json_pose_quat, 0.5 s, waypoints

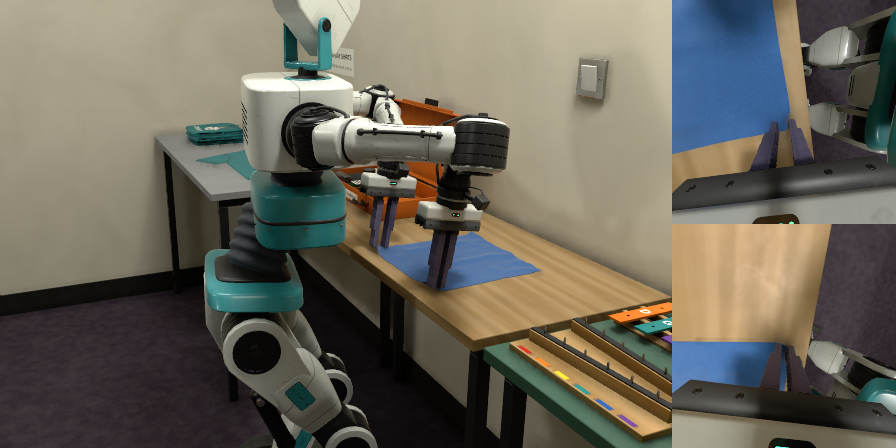R 306 -185 21, -16 -2 -99, -97 -18 16, 10. L 252 84 21, -15 -4 -99, -97 -19 16, 20. Base. Camera -155 -1478 576, 18 94 -30, 98 -19 -1
{"right": {"position": [0.306, -0.185, 0.021], "rotation": [0.060, 0.765, -0.639, -0.054], "gripper": 0.010}, "left": {"position": [0.252, 0.084, 0.021], "rotation": [0.065, 0.770, -0.633, -0.047], "gripper": 0.020}, "base": [0.000, 0.000, 0.000]}

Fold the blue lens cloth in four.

{"right": {"position": [0.285, -0.192, 0.028], "rotation": [0.070, 0.767, -0.635, -0.053], "gripper": 0.020}, "left": {"position": [0.230, 0.083, 0.028], "rotation": [0.066, 0.770, -0.633, -0.055]}}
